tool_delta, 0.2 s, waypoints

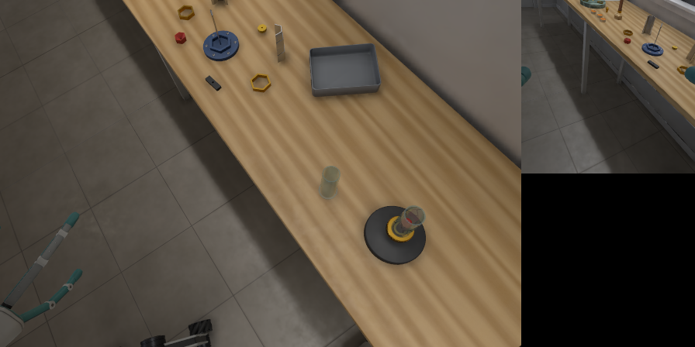R -460 611 135, 2 49 87, 93 30 -20, 175, tips 0 -96 200, 83 48 200, -83 48 200. Base. Camera 881, -10 92 38, 99 11 0

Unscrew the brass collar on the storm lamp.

R500500502500500500500 B517515500
